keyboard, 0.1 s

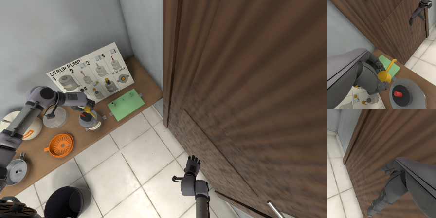R 164 1016 -3, 9 100 -3, 34 0 94, 96, tips 15 -12 123, 26 105 124, 5 106 125, -16 106 122, -40 102 103. L -413 737 288, -1 100 1, -95 -1 -30, 27, tips 15 -23 124, 22 -66 126, 5 -66 125, -12 -42 56, -28 -40 51. Base. Camera 1705, 0 93 36, 100 0 0

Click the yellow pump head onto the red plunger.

L> a9 f1 s6 e3 x15
